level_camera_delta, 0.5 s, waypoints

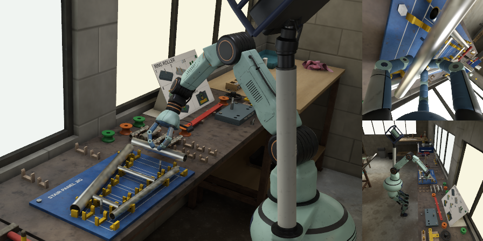R -34 793 1642, -31 80 -52, -42 -61 -67, 30, tips 0 -30 147, 15 13 143, -14 13 143. Base. Camera 1707, 3 38 92, 100 -7 0

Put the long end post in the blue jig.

R500512499501497500486t500513495i497494498m504493497 B500500500
